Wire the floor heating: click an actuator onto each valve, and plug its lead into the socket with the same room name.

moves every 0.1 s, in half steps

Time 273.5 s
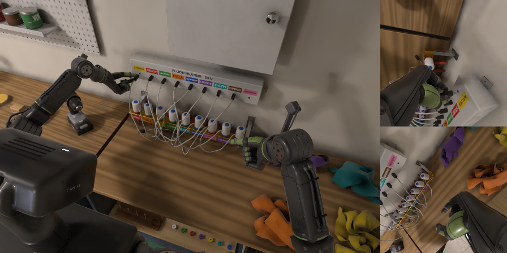C547 R537647368428545554561578516016t515525624i515569625m506543574r490540566l478539559e566659284 L442661474585510551510401503002t512468625i517446626m506456566r490458558l478460553e362659394

Lt504483495i501510496m500499499r500499499l500499499
Lm500499498r500499498
Lt505484496i502512496m500499498l500499498
Lm500500498
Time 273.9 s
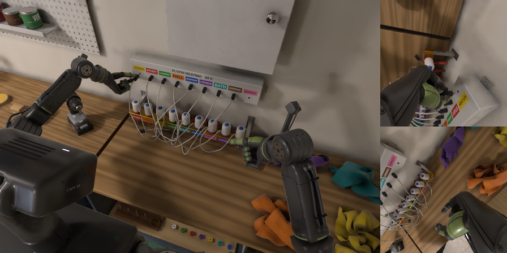C547 R537647368428545554561578516016t515525624i515569625m506543574r490540566l478539559e566659284 L442661474585510551510401503003t511468625i517447626m506455564r490457557l478458551e362659394

hold
hold
L498500501498498501500
L497502503496496501500
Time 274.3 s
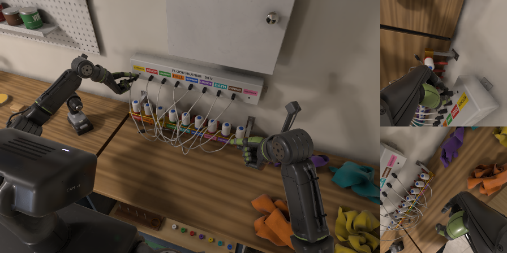C547 R537647368428545554561578516016t515525624i515569625m506543574r490540566l478539559e566659284 L442661475585511552510401504003t511469625i517447626m506455563r490457557l478458551e363659394

L498502505498496501500
L501500508
L502498510
L501498508
